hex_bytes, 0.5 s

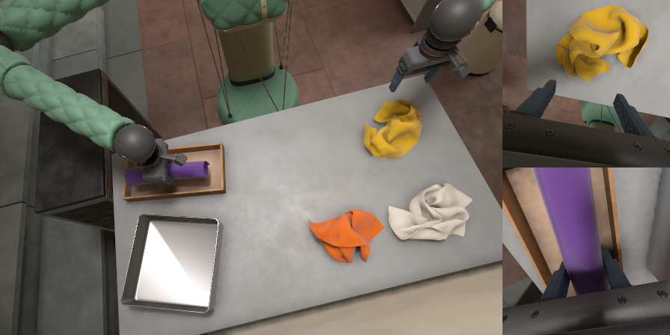R -324 755 276, 0 100 1, 6 1 -100, 47. L 376 671 487, 1 100 0, -97 1 -22, 89. Base. Camera 830, -9 93 35, 99 10 0

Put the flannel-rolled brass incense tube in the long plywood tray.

8057FD8937EA802800A9D8057F9806800800800304800800800
